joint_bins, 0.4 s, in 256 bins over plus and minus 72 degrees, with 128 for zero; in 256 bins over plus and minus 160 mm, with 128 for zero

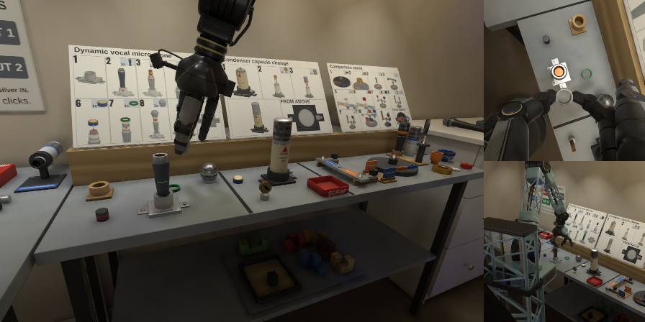R joints -18 30 -12 120 49 22 3, 671 138 162, 23 22 -95, 77 -63 4, 23, tips 0 -24 175, 30 103 174, 0 22 177, -30 95 176. Torso joints 505. Camera 208 376 293, 71 -62 -33, -65 -76 3

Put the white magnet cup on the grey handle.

124 130 127 123 125 132 128 14 128 128 128 128 128 128 128 128 128 128 128 128 129
